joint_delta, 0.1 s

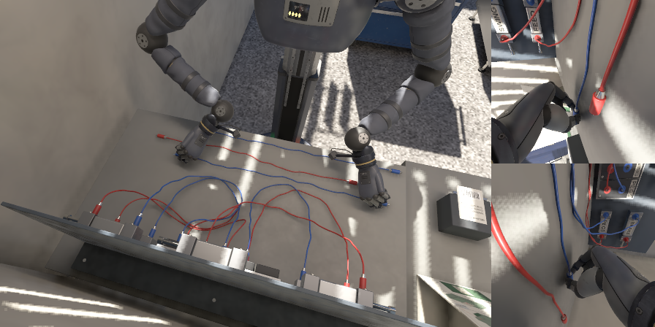R joints 11 49 -72 110 -29 -92 55, 356 -340 13, 6 -76 -64, 100 8 0, 1, tips 15 36 123, 16 59 124, 7 45 63, -11 43 56, -22 42 51. L joints -15 33 -33 109 -43 -72 31, 371 340 13, 10 76 -64, -99 13 0, 1, tips 15 -36 124, 16 -60 126, 7 -44 67, -10 -40 59, -21 -40 54. Torso joints 864. Base. Camera 780 11 848, -46 -13 -88, -24 97 -1

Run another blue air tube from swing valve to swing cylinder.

R516537484556505500476499t501508498i501492498m500500500r500500500l500500500 L490533506556526500466499t501486495i502515495m500500497r500499499l500499498 B500500500
